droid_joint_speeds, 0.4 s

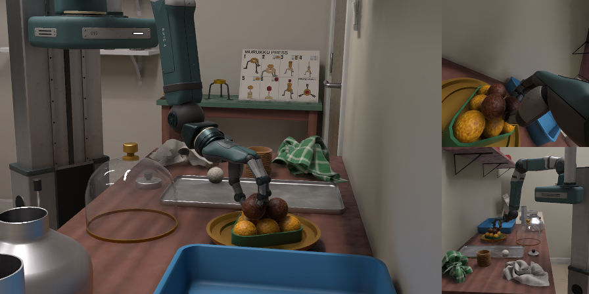R joints 4 79 90 -52 0, 697 -26 93, 44 -3 -90, 90 -6 44, 36, tips 14 20 124, 21 71 126, 4 72 126. Torso joints 953. Camera 1352 -769 419, -69 69 -22, 70 71 1

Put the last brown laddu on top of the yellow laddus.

[0.00, 0.02, -0.02, 0.00, 0.00, 0.78, 0.000, 0.000, 0.000, 0.000, 0.000, 0.000, 0.000, 0.000, 0.000, 0.000]
